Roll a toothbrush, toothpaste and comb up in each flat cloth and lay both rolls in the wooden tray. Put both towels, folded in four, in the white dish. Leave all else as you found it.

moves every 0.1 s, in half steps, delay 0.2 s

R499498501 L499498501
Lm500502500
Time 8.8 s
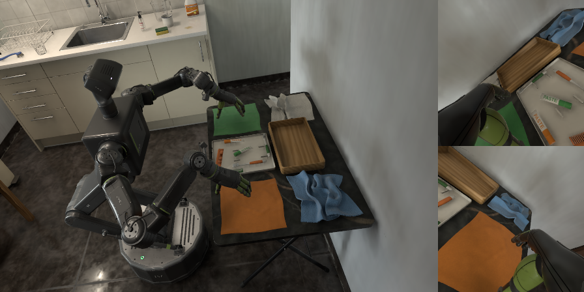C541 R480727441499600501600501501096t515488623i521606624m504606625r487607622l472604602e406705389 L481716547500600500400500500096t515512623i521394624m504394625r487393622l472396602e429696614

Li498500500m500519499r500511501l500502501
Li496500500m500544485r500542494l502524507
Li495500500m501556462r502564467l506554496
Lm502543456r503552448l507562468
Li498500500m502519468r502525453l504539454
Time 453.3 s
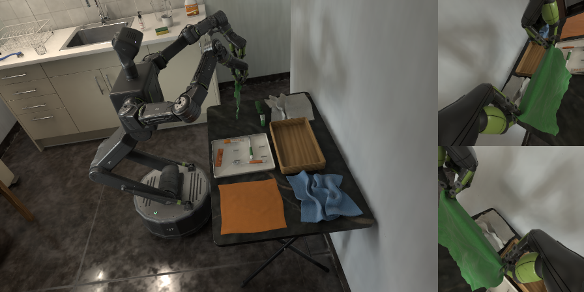C541 R497686572500600500595500531000t516537625i524549625m507549626r490543556l478542551e443668499 L497685623500600499418500558000t516455624i527447626m507451626r490457556l478459551e433670689

hold
hold
hold
hold
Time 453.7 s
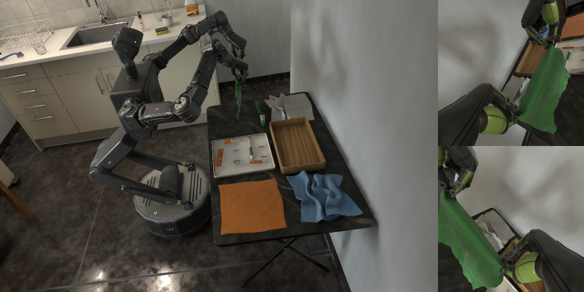C541 R497686572500600500595500531000t516537625i524549625m507549626r490543556l478542551e443668499 L497685623500600499418500558000t516455624i527447626m507451626r490457556l478459551e433670689

hold
hold
hold
hold
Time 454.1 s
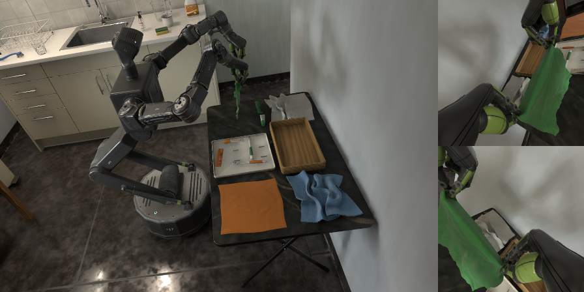C541 R497686572500600500595500531000t516537625i524549625m507549626r490543556l478542551e443668499 L497685623500600499418500558000t516455624i527447626m507451626r490457556l478459551e433670689

hold
hold
hold
hold
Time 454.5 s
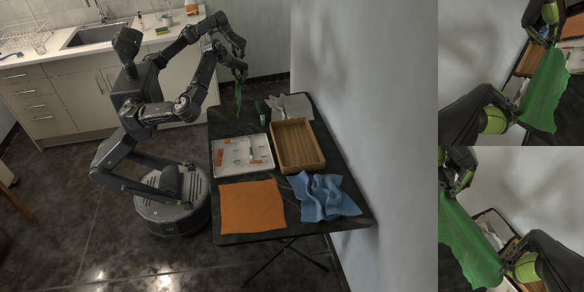C541 R497686572500600500595500531000t516537625i524549625m507549626r490543556l478542551e443668499 L497685623500600499418500558000t516455624i527447626m507451626r490457556l478459551e433670689

hold
hold
hold
R508506497 L507506504
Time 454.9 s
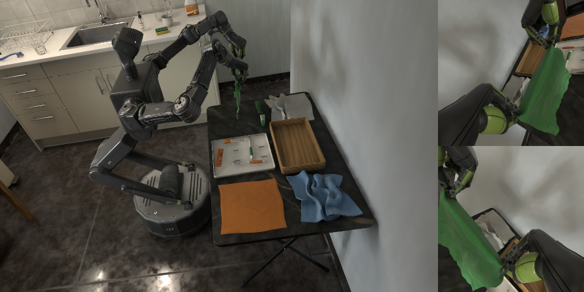C541 R497686572500600500595500531000t516537625i524549625m507549626r490543556l478542551e443668499 L497685623500600499418500558000t516455624i527447626m507451626r490457556l478459551e433670689

R517514497 L516512501
R521518495 L521516501
R521516495 L521516501
R520514497 L520516499
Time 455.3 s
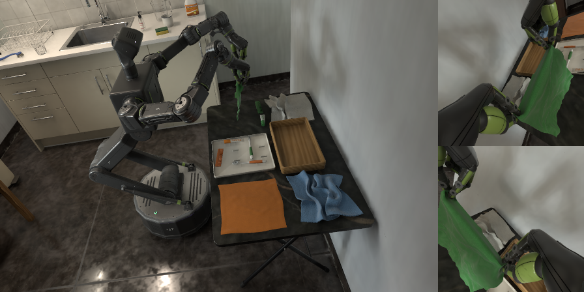C541 R501688572500600500595500531000t516537625i524549625m507549626r490543556l478542551e444669500 L500687623500600499418500558000t516455624i527448626m507451626r490457556l478459551e434671687

R520514497 L518516498
R520516499 L518516498
R520516499 L520516499
R520516499 L520516499
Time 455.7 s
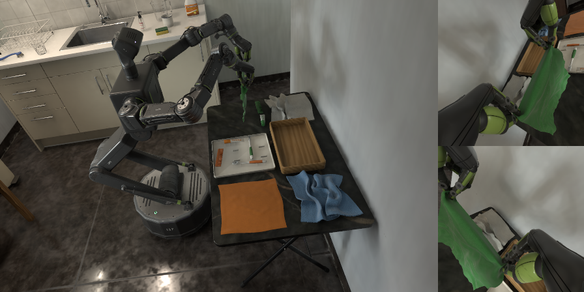C541 R505691572500600500595500531000t516537625i524548625m507549626r490543556l478542551e445671502 L505691622500600500418500558000t516455624i527448626m507451626r490457556l478459551e436673685

R520516499 L520516497
R520516499 L520516497
R518514498 L517512497
R510508501 L510506498
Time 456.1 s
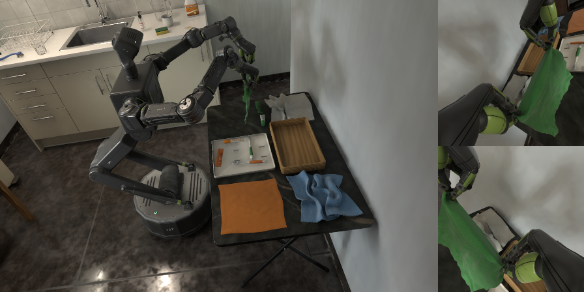C541 R510695572500600500595500531000t516537625i524548625m507549626r490543556l478542551e446673504 L509694621500600500418500557000t516455624i527448626m507451626r490457556l478459551e438674683

hold
hold
hold
hold
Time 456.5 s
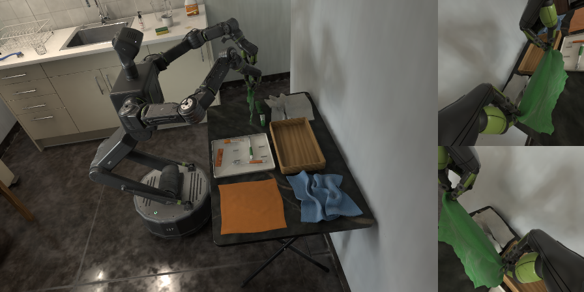C541 R511696572500600500595500531000t516537625i524548625m507549626r490543556l478542551e447674504 L511695621500600500418500557000t516455624i526448626m507451626r490457556l478459551e439675682

hold
hold
hold
hold
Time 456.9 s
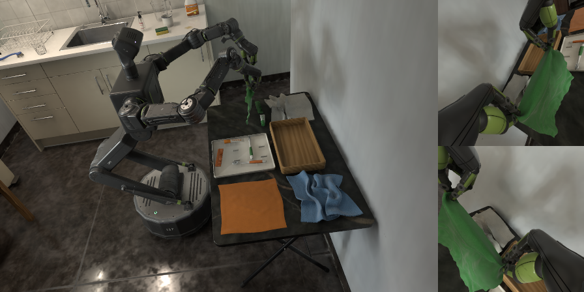C541 R512696572500600500595500531000t516537625i524548625m507549626r490543556l478542551e447674504 L511695621500600500418500557000t516455624i526448626m507451626r490457556l478459551e439675682

hold
hold
hold
hold
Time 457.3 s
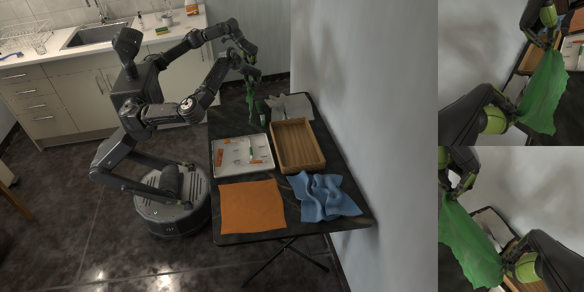C541 R511696572500600500595500531000t516537625i524548625m507549626r490543556l478542551e447674504 L511695621500600500418500557000t516455624i526448626m507451626r490457556l478459551e439675682

hold
hold
hold
hold
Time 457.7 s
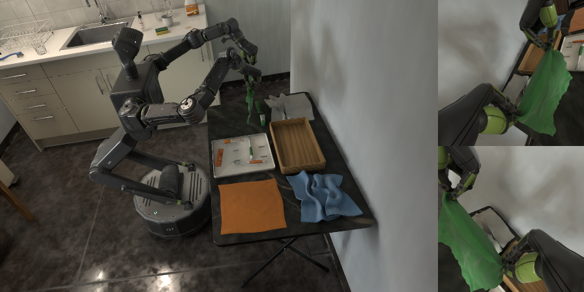C541 R511696572500600500595500531000t516537625i524548625m507549626r490543556l478542551e447674504 L511695621500600500418500557000t516455624i526448626m507451626r490457556l478459551e439675682

hold
hold
hold
hold
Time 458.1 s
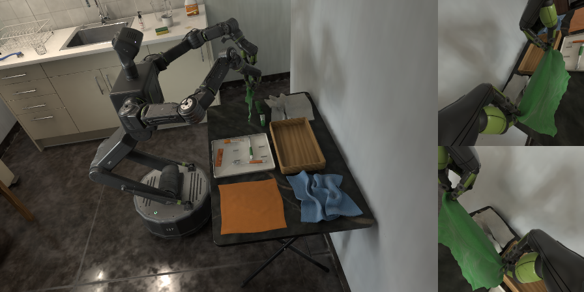C541 R511696572500600500595500531000t516537625i524548625m507549626r490543556l478542551e447674504 L511695621500600500418500557000t516455624i526448626m507451626r490457556l478459551e439675682

hold
R518508498 L517510499
R537518496 L535520500
R539524496 L540524502
